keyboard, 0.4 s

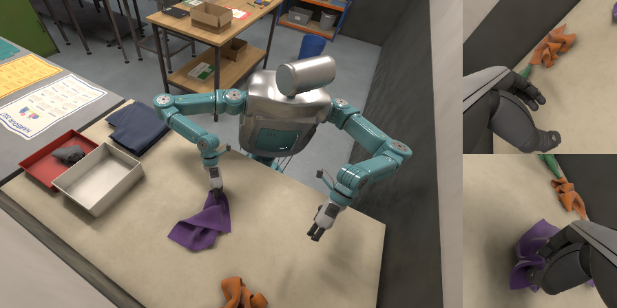R -3 836 452, 0 100 0, 24 0 -97, 3, tips 18 40 122, 21 58 124, 4 59 124. L 344 732 266, 0 100 0, 51 0 86, 46, tips 15 -17 124, 21 -77 125, 4 -77 125. Base. Camera 1684, 6 79 61, 100 -7 0

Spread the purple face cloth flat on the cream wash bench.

R> x3 L> x1 B -7 14 -10.7
